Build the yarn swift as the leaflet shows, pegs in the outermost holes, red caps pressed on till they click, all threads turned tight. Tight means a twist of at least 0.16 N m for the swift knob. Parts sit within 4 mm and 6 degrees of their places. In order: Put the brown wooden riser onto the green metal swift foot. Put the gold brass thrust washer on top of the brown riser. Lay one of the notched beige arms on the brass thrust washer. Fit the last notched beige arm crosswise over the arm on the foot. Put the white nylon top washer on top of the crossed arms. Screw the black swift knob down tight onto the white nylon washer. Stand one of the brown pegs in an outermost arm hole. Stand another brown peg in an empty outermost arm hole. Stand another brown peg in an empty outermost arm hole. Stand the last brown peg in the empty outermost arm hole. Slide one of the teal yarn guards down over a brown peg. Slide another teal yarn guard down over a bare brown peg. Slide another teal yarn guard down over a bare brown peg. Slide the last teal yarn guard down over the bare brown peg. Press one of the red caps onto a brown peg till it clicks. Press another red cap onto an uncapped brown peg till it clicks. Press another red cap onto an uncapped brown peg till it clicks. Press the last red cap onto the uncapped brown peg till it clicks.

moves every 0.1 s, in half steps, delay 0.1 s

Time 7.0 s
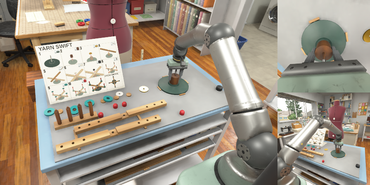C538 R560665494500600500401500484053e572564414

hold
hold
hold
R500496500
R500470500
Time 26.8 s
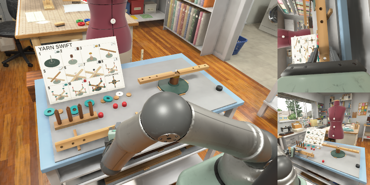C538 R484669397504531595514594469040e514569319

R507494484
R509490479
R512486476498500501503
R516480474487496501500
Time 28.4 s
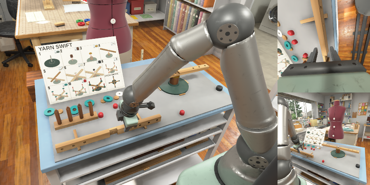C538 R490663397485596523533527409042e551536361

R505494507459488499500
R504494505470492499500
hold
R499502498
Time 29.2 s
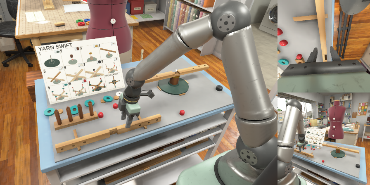C538 R490661398484599493541500409042e559539378

R500534500500502500500
R500540500
R500532500
R500522500
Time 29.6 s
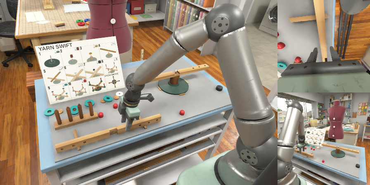C538 R490667398484599493541500409042e556542381

R500516500500500500460
R500510500500500500460
R500502500500500500460
R500500500500500500490
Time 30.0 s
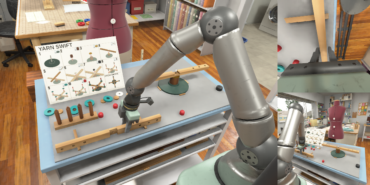C538 R490671398484599493541500409019e554544382

R500500500500500500490
R500482500500500500490
R500458500
R501434502
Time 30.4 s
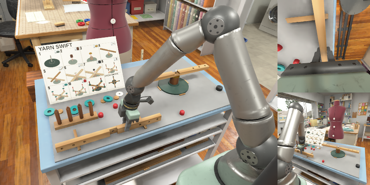C538 R490668398485599493541500409020e555543382

R501418502
R503402503
R507388508
R515386516
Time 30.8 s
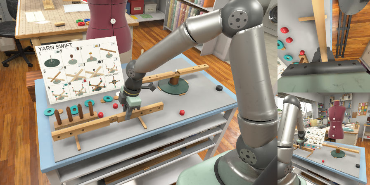C538 R491649399485599493541500409020e563536375

R523396525
R532428537
R539466545498502501500
R546488553498510501500
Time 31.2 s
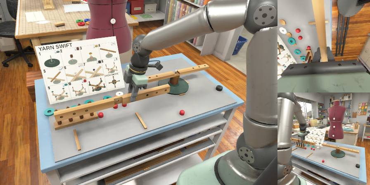C538 R497630405485599493541500409020e573530367

R552494561501520502500
R555496564508530499500
R553496563517538493500
R554494567529542486500
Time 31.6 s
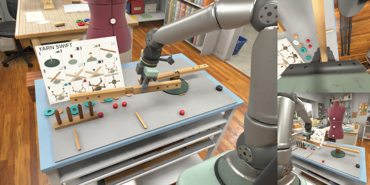C538 R509629419485599499523503403020e577529366

R562494575538548481500
R567492577545550478500
R568490574547546477500
R561488568546542480500
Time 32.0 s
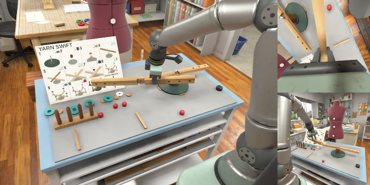C538 R523627435506595531489531406020e577528362

R555490564544538481500
R551490558539536480500
R549490554538534481500
R555488558541536478500
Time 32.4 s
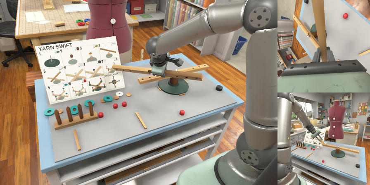C538 R536625449532579552470561426020e571530364

R563484563547540473500
R568482568551542471500
R568480570550540470500
R568480568547534467500
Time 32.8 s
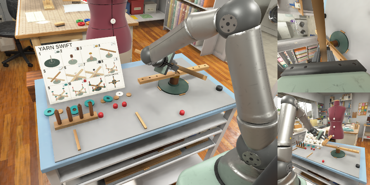C538 R551622463564549560468587463020e560536372

R564484565544526464500
R554498556534516465500
R542520548522506468500
R529554536513500473500
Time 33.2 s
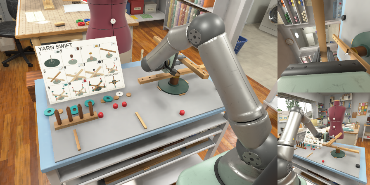C538 R564620477582513556488599494020e548549384

R517590521509498484500
R509594512505498491500
R504574505
R502544499500500500500
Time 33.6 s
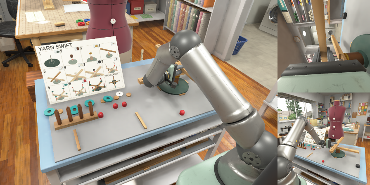C538 R568638481582500557500600500020e538565395

hold
hold
hold
R500500500
